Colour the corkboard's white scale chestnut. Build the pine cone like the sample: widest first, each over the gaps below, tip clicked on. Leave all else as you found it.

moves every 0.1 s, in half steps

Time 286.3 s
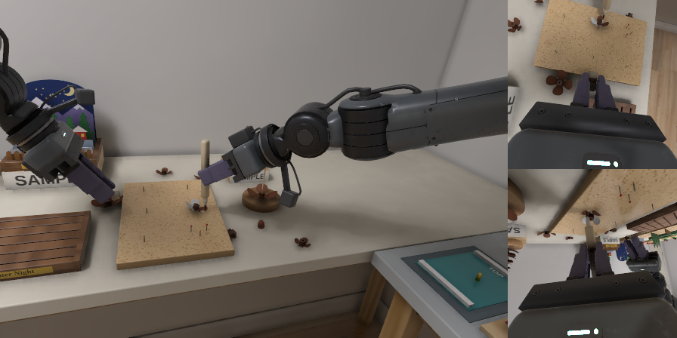C524 R484565385427559534458500409015e603501333 L444572372559579520533500405016e409461306

R490502499
R492502499
R494502500
R496500498
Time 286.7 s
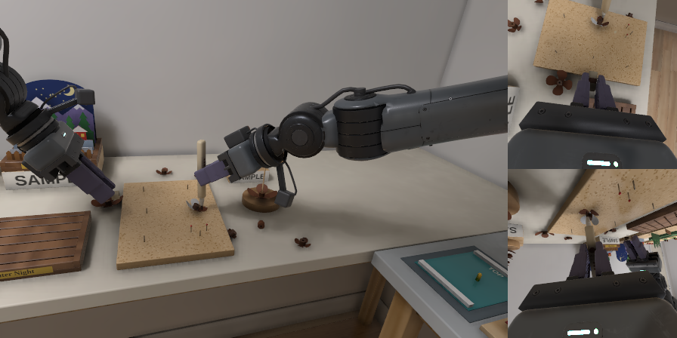C524 R483565384427559534458500409015e602501334 L444572372559579520533500405016e409461306

R498496498
R502490500
R502482504e507498507
R498480506e505498508
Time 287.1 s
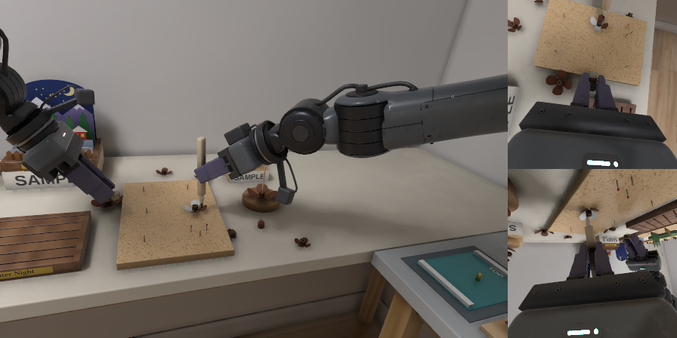C524 R483564384427559534458500409015e603501334 L444572372559579520533500405016e409461306

R489486513
R482496521
R482500525
R484500519
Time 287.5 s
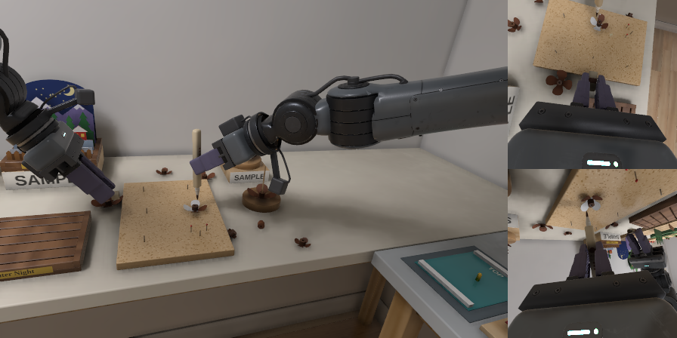C524 R479561388427559534458500409015e600501337 L444572372558579520533500405016e409461306

R493500509
hold
hold
hold
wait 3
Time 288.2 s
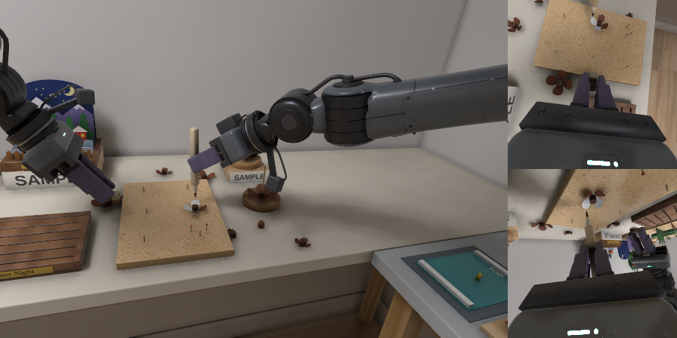C524 R479561390427559534458500409015e599501338 L444572372559579520533500405016e409461306

R500508502
R500514504
R500514504
R500512502
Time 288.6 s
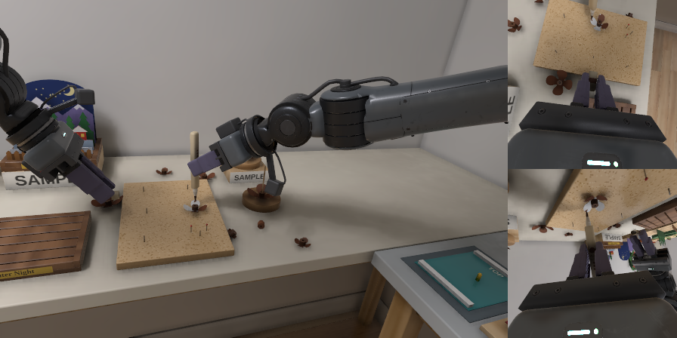C524 R478564390427559534458500409015e598501338 L444572372559579520533500405016e409461306

R500510500
R500506500
R502504494
R505504488
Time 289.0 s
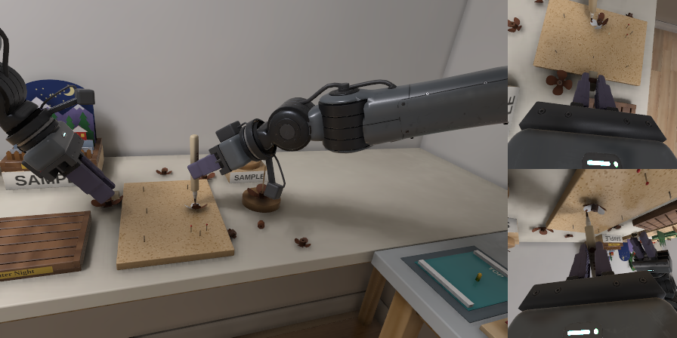C524 R479565390426559534458500409015e597501338 L444572372559579520533500405016e409461306

R505504486500500498500
R503502486
R501502490
hold
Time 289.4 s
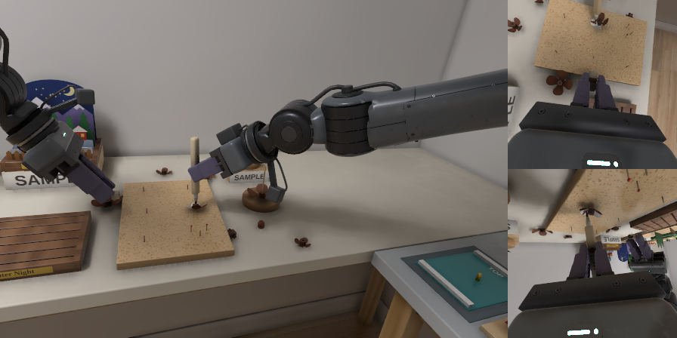C524 R479565388427559534458500409015e598501336 L444572372559579520533500405016e409461306

R500496498
R500492502
R495490510
R491490517
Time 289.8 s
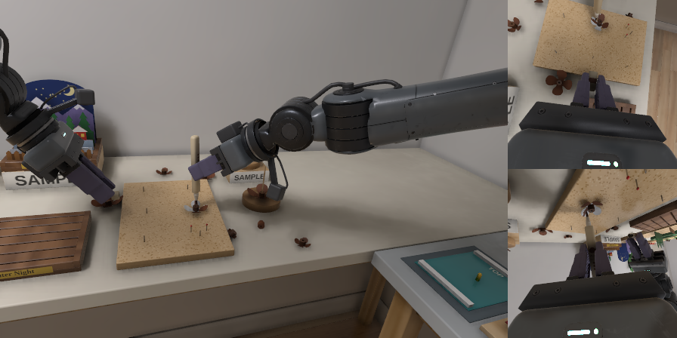C524 R479564388427559534458500409015e598501337 L444572372559579520533500405016e409461306

R491498513
R498508504
R502510500
R500506500
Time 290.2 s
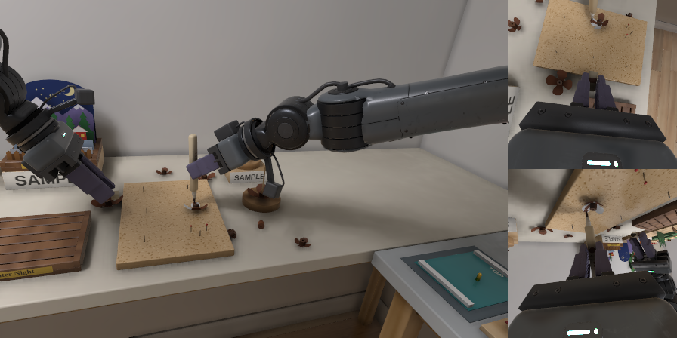C524 R478565390427559534458500409015e597501338 L444572372559579520533500405016e409461306

R500504496
R503504490
R503504486
R503502488
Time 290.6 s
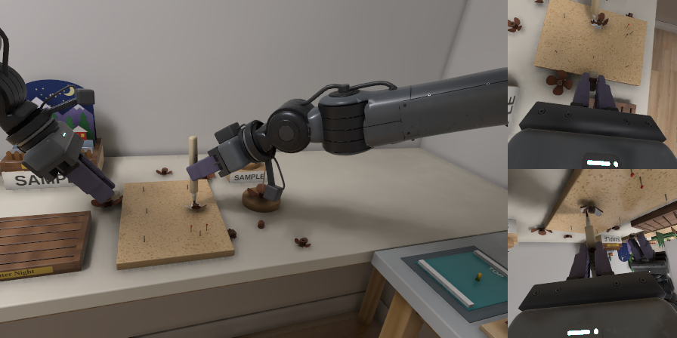C524 R478565388427559534458500409015e597501337 L444572372559579520533500405016e409461306

R503502492
hold
R500496498
R500492500
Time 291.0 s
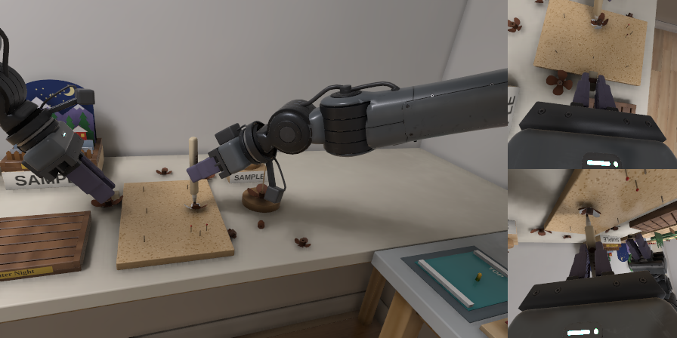C524 R479565387427559534458500409015e598501336 L444572372559579520533500405016e409461306

R503490510
R508492521
R507498517
R502506506
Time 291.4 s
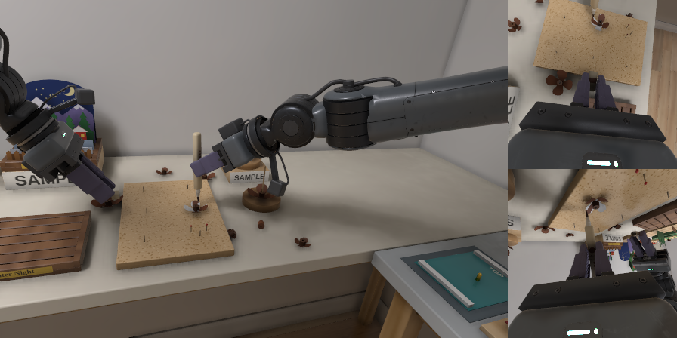C524 R480564390427559534458500409015e599501338 L444572372559579520533500405016e409461306

R498510500
R498506498
R500504494
R501504490
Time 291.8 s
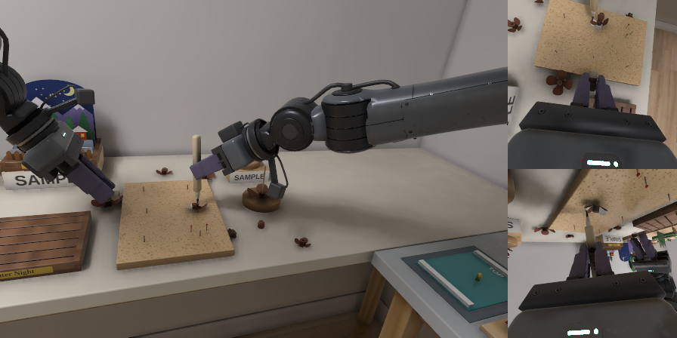C524 R480565390427559534458500409015e598501337 L444572372559579520533500405016e409461306

R501504486
R501502488
R501502490
hold
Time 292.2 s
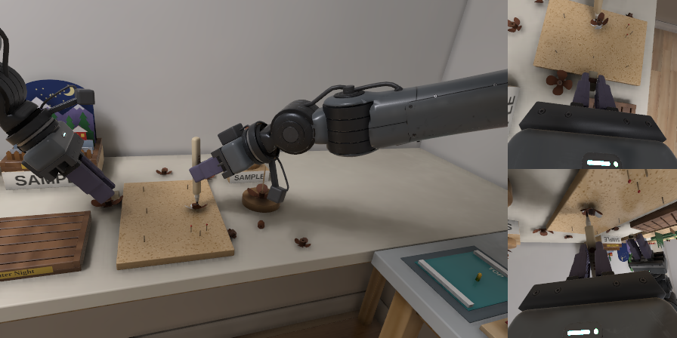C524 R480565388427559534458500409015e599501336 L444572372559579520533500405016e409461306

R500496498
R500492500
hold
hold
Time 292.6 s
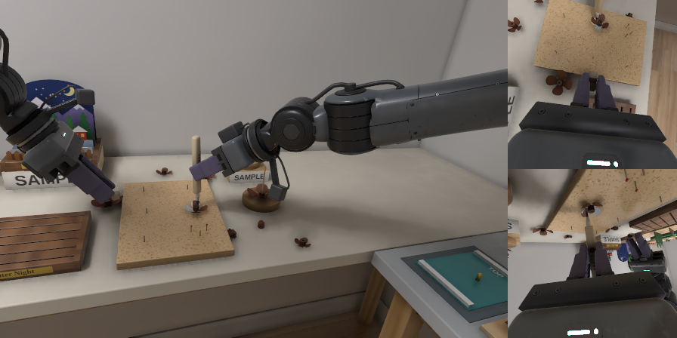C524 R480564387427559534458500409015e599501336 L444572372559579520533500405016e409461306

R500498502
hold
R498498502
R490498505
R483496511
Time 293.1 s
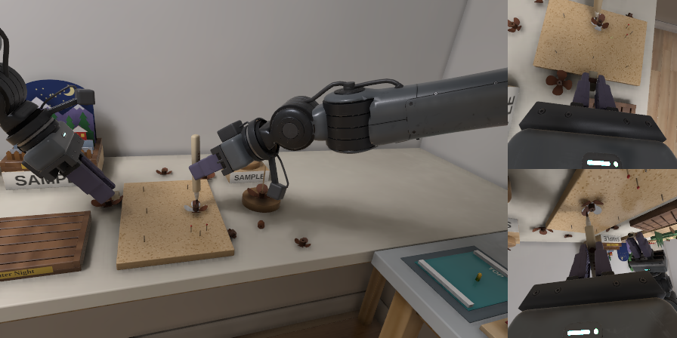C524 R479564388427559534458500409015e598501336 L444572372559579520533500405016e409461306

R487500509
R496508504
R500510500
R500506500
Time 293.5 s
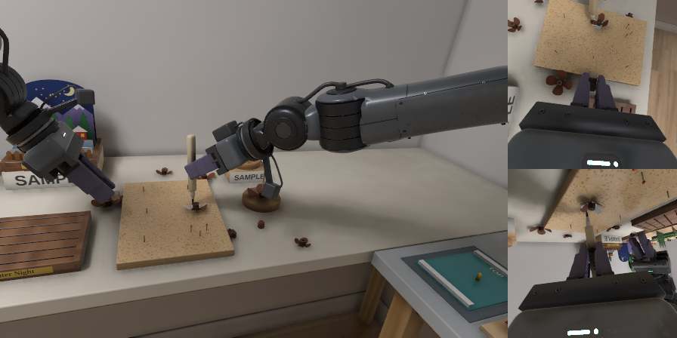C524 R477565389427559534458500409015e596501337 L444572372559579520533500405016e409461306

R500504496
R503504492
R503504490
R503502490
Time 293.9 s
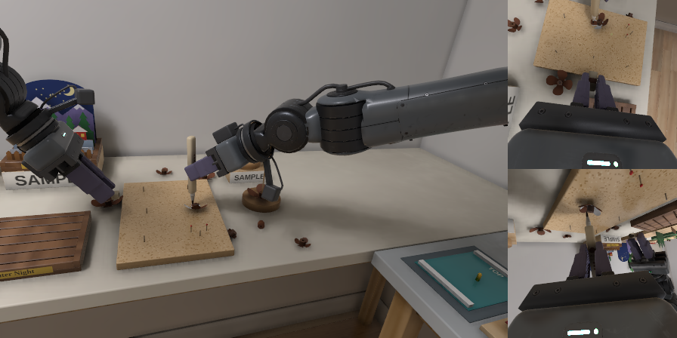C524 R477565388427559534458500409015e597501337 L444572372559579520533500405016e409461306

R503502492
hold
R502496500
R502492502
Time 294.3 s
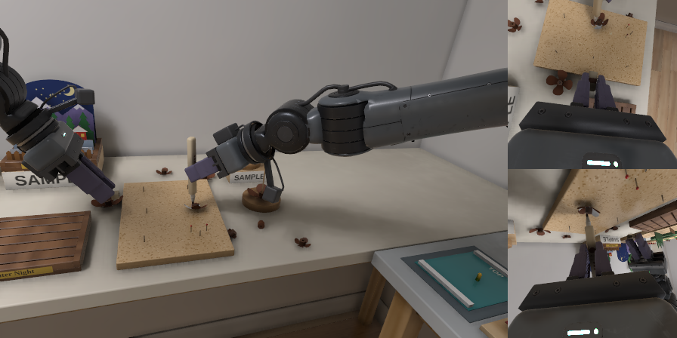C524 R478565387427559534458500409015e597501336 L444572372559579520533500405016e409461306

R509490509
R517494515
R515500513
R504506506
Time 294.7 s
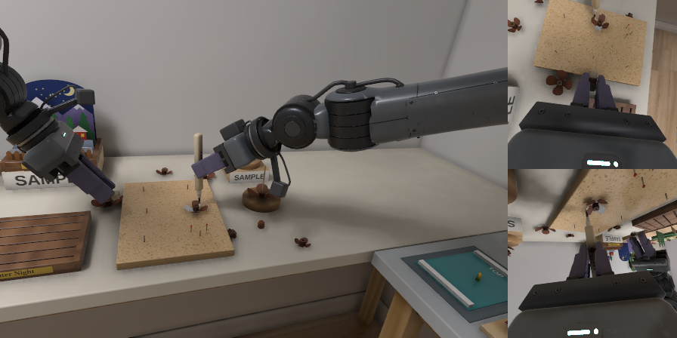C524 R480564389427559534458500409015e599501337 L444572372559579520533500405016e409461306

R498508502
R498504498
R500504496
R501504492
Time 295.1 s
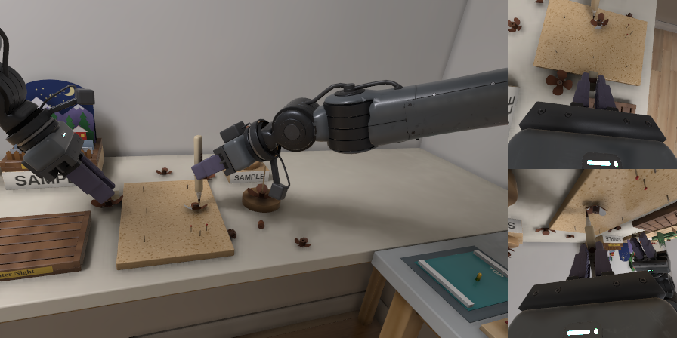C524 R480565390427559534458500409015e599501337 L444572372559579520533500405016e409461306

R501504490
R501502490
R501502492
hold
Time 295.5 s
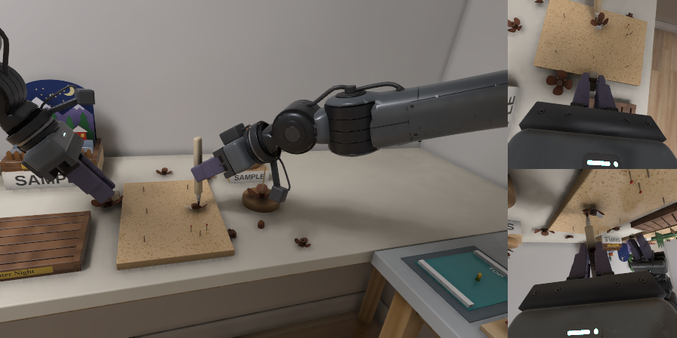C524 R480565388427559534458500409015e599501336 L444572372559579520533500405016e409461306

R500496498
R500490498
R498482500
R494480500
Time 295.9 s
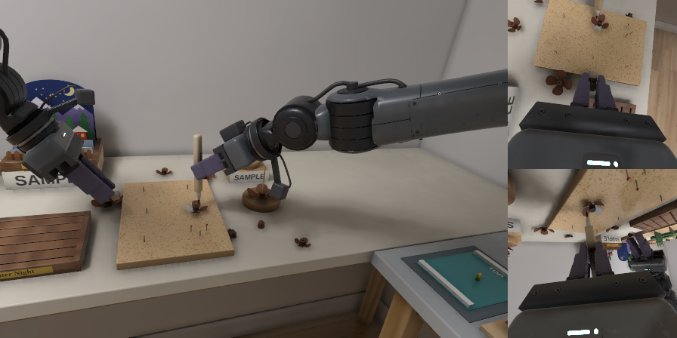C524 R480563388427559534458500409015e600501336 L444572372559579520533500405016e409461306

R485488493
R477496486
R475500486
R479500488
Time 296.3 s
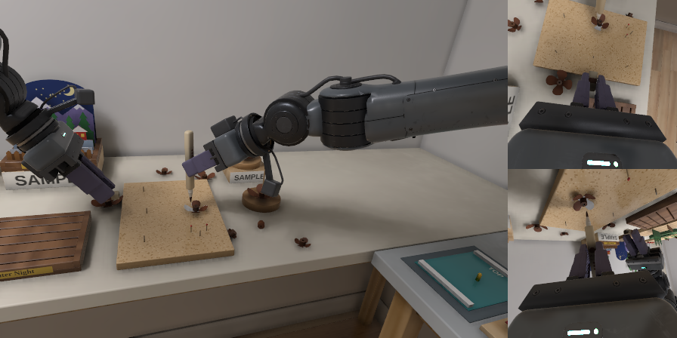C524 R476562385427559534458500409015e597501335 L444572372558579520533500405016e409461306

R489500493
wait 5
R500500500
hold
hold
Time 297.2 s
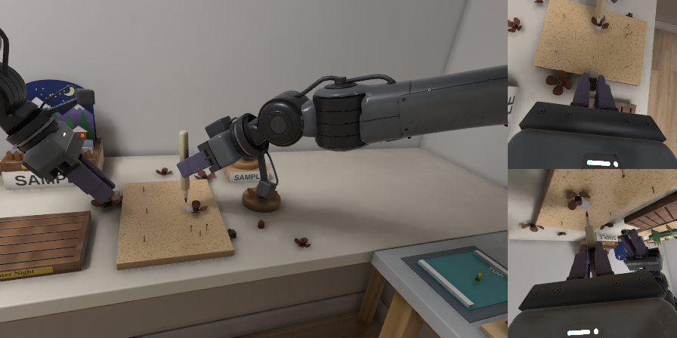C524 R475562384427559534458500409015e596501334 L444572372559579520533500405016e409461306

R498506498
R498510498
R498512498
R500512500
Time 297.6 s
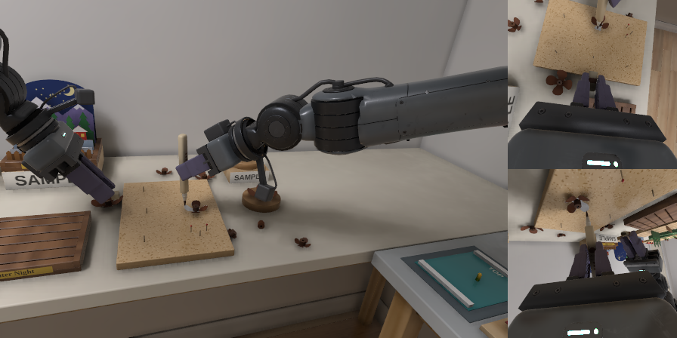C524 R474563384427559534458500409015e595501334 L444572372559579520533500405016e409461306

R500510500
R500506500
R506504502
R512504503
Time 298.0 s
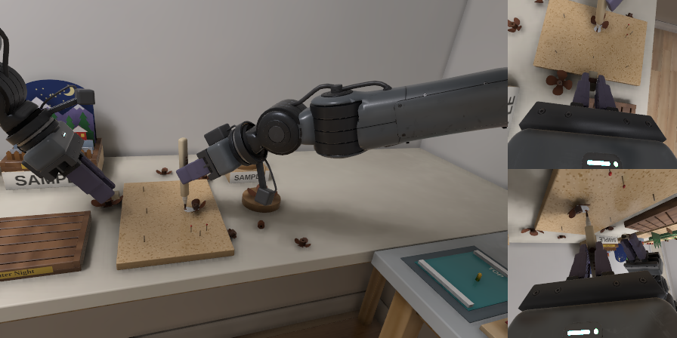C524 R475565384427559534458500409015e595501335 L444572372559579520533500405016e409461306

R514504503
R512502503
R508502501
R506500500
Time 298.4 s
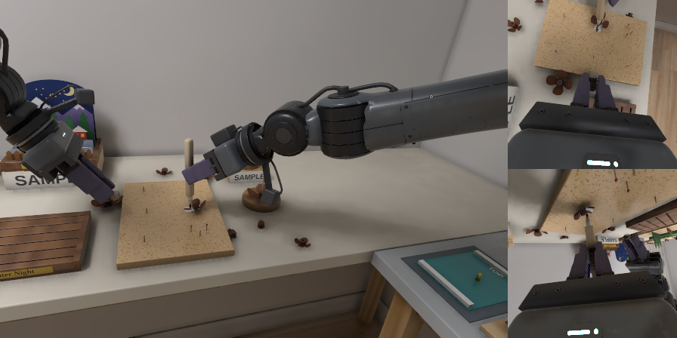C524 R477565385427559534458500409015e597501335 L444572372559579520533500405016e409461306

R502496498
R498492498
R488490495
R483492493
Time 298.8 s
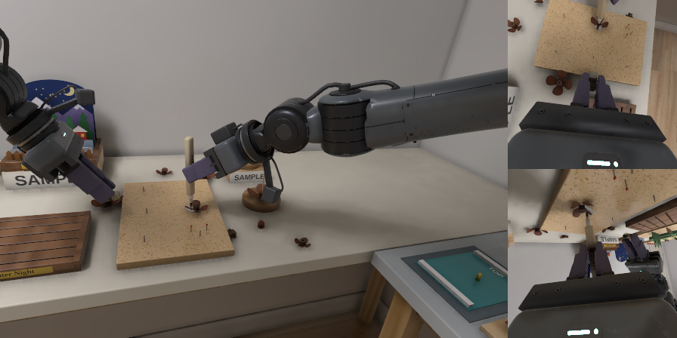C524 R477564385427559534458500409015e597501334 L444572372559579520533500405016e409461306

R488500495
R496508498
R500508500
R500506500
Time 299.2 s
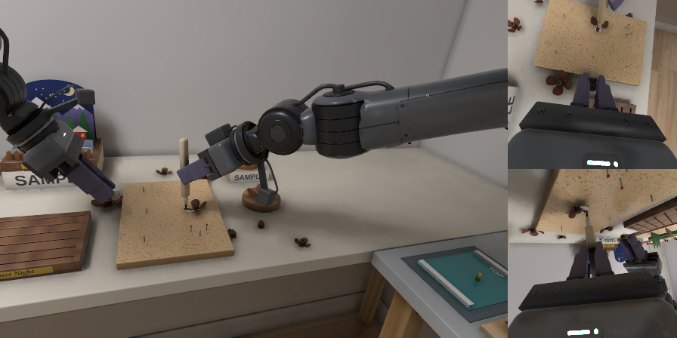C524 R475565383427559534458500409015e595501334 L444572372559579520533500405016e409461306

R504504502
R510504503
R514502503
R512502503
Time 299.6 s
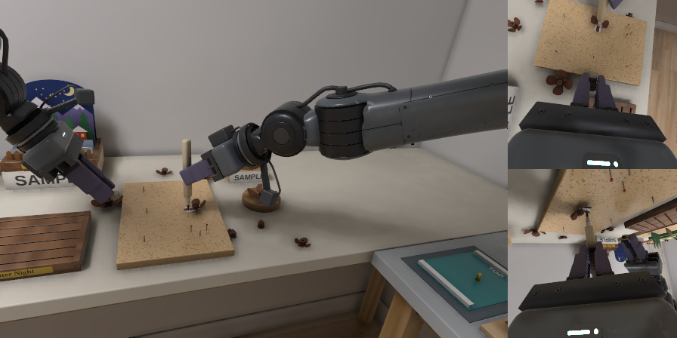C524 R476565384427559534458500409015e596501334 L444572372558579520533500405016e409461306

R508502501
hold
R500496498
R498492500
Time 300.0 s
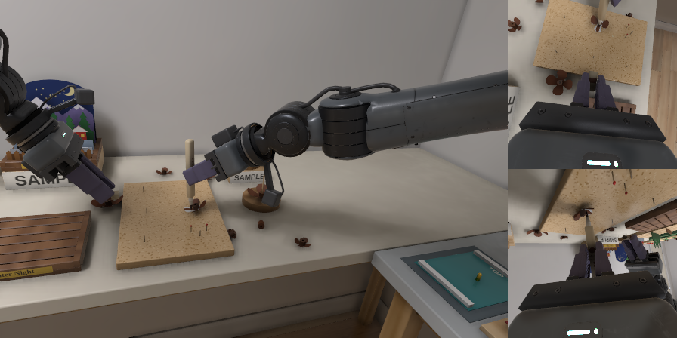C524 R478565384427559534458500409015e597501334 L444572372559579520533500405016e409461306

R490490505
R481490509
R485498507
R494508502
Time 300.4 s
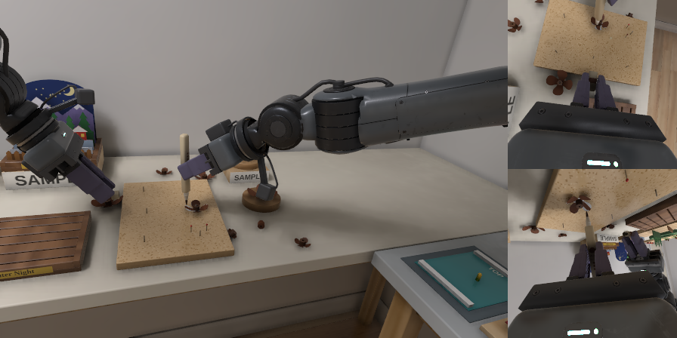C524 R475563385427559534458500409015e595501335 L444572372558579520533500405016e409461306

R500510500
R500506500
R504504500
R510504501
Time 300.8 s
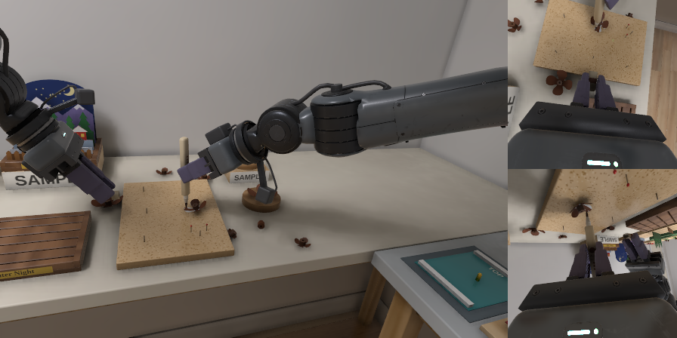C524 R475565385427559534458500409015e595501335 L444572372558579520533500405016e409461306

R512504501
R512502501
R510502501
hold
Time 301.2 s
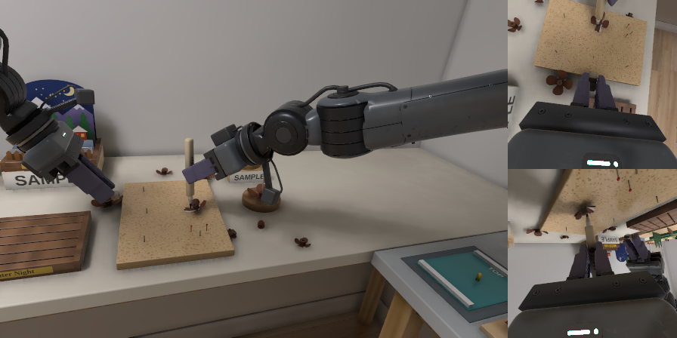C524 R477565385427559534458500409015e597501335 L444572372559579520533500405016e409461306

hold
hold
R500496500
R498492498
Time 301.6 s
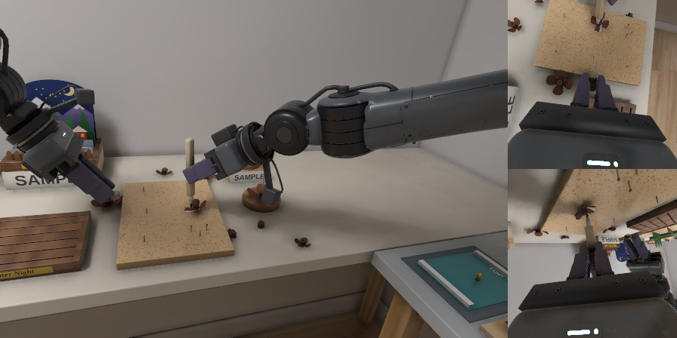C524 R477565385427559534458500409015e597501335 L444572372559579520533500405016e409461306

R493490489
R487492483
R491500485
R496506496
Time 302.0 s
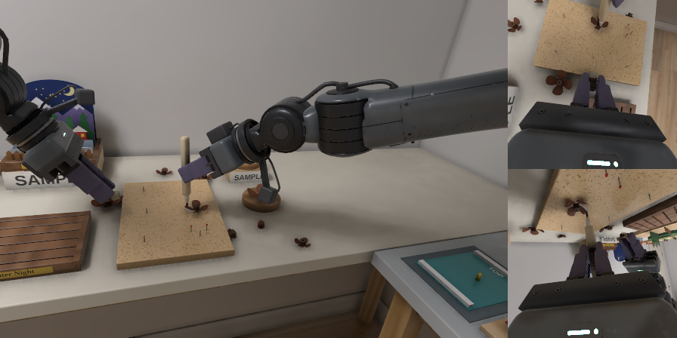C524 R476564383427559534458500409015e596502333 L444572372559579520533500405016e409461306

R500508500
R500506502
R504504502
R508504503
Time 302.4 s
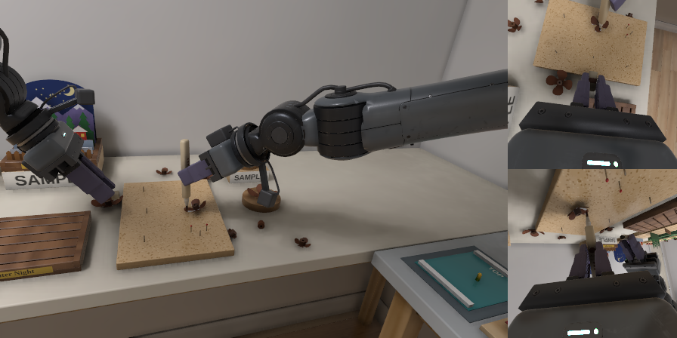C524 R476565383427559534458500409015e596501334 L444572372558579520533500405016e409461306

R510502503
R508502503
R506502500
hold
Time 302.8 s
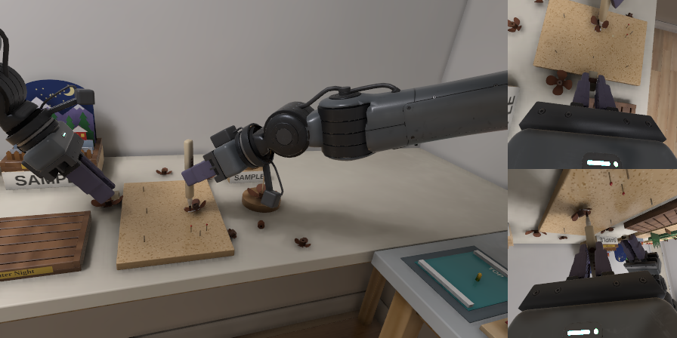C524 R477565383427559534458500409015e597501334 L444572372558579520533500405016e409461306

R502496500
R498492502
R489490511e495500514
R482492519
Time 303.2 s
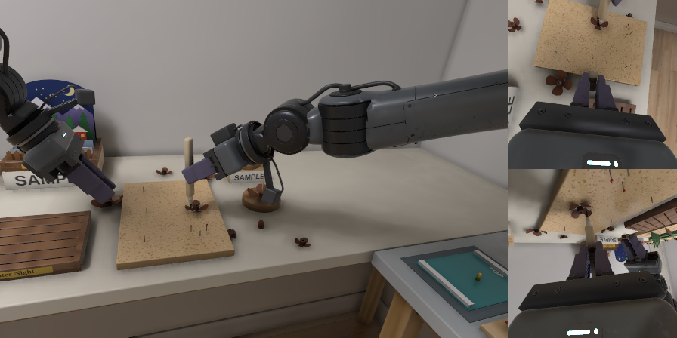C524 R477564384427559534458500409015e597502335 L444572372559579520533500405016e409461306

R489500515
R496506504
R500508498
R500506500
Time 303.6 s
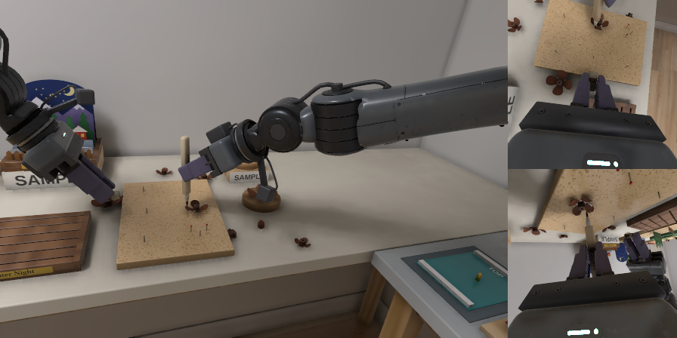C524 R475565386427559534458500409015e595501336 L444572372559579520533500405016e409461306

R504504500
R508502501
R510502499
R508500499
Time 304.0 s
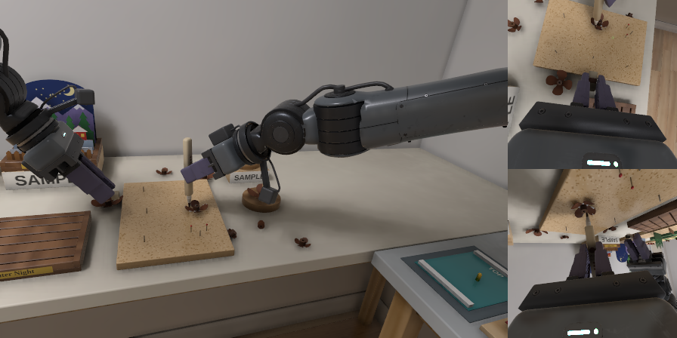C524 R476565386427559534458500409015e596502336 L444572372559579520533500405016e409461306

hold
R502500500
R500496500
R498490500
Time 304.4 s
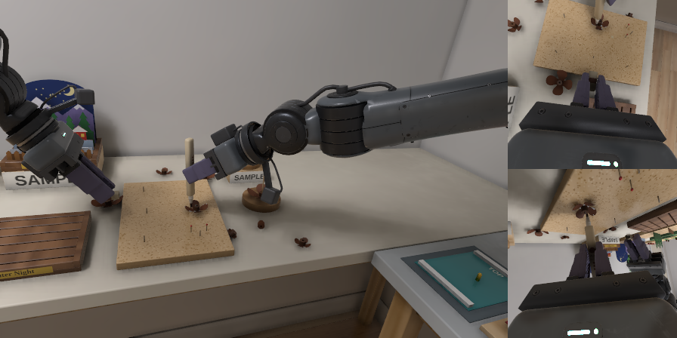C524 R477565386427559534458500409015e597502336 L444572372559579520533500405016e409461306

R498486500
R500488500
R500490500
R500490500
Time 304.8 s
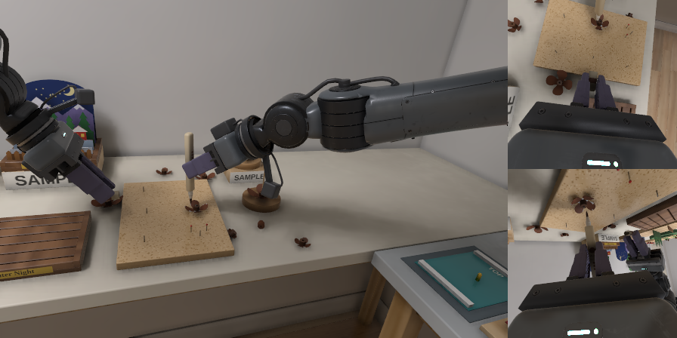C524 R477562386427559534458500409015e597502336 L444572372559579520533500405016e409461306

R500492502
hold
R500500500
hold
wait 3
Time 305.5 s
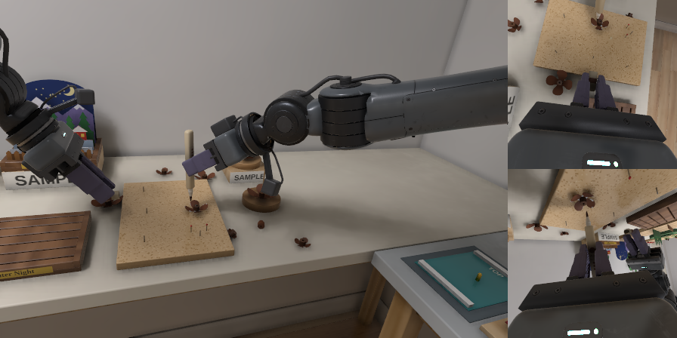C524 R477561386427559534458500409015e598502336 L444572372559579520533500405016e409461306

R499504492
R497506484
R498508480
R499510482
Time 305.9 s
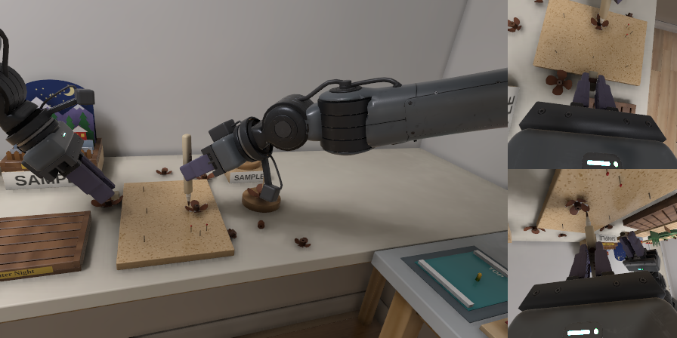C524 R476563383427559534458500409015e597502334 L444572372559579520533500405016e409461306

R499510490
R498510496
R498508500
R500506500
